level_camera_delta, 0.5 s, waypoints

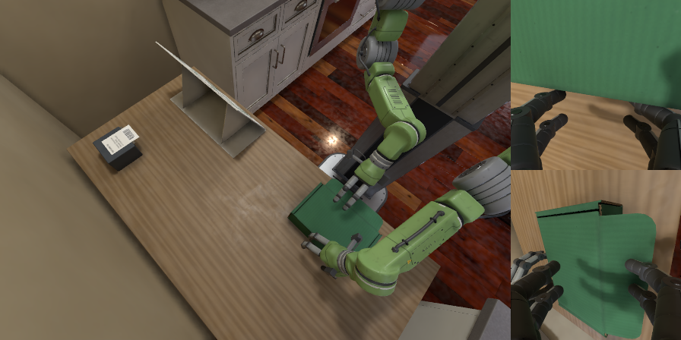R 316 722 230, -38 82 -44, 61 57 54, 82, tips 18 -53 146, 18 45 146, -18 52 146, -18 -53 146. L 214 768 57, -21 96 21, 67 30 -68, 76, tips 18 46 147, 18 -46 147, -18 -46 147, -18 46 147. Base. Camera 1625, 2 91 41, 100 -2 0

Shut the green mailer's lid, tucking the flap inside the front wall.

R509535508499501499514t500500500i500513501m500501500r500500500 L500501500500501500499t501500500i500500500m500500500r500500500 B500500500
